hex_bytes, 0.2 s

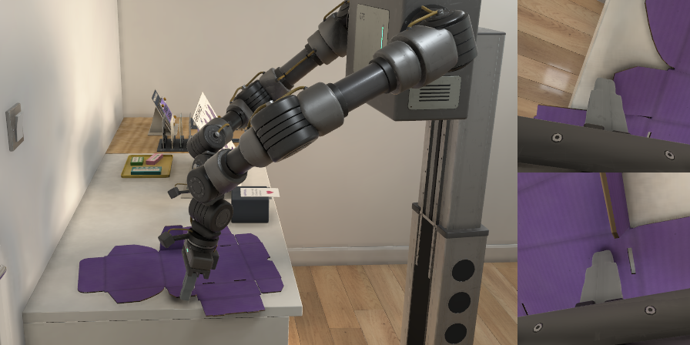R -151 728 1594, -14 93 -33, -22 30 93, 0. L -153 721 1331, -28 96 -1, -22 -6 97, 0. Base. Camera 745, 0 31 95, 100 -1 0

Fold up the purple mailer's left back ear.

800800800800800800FFF83284876272480F7CCFEE800800800
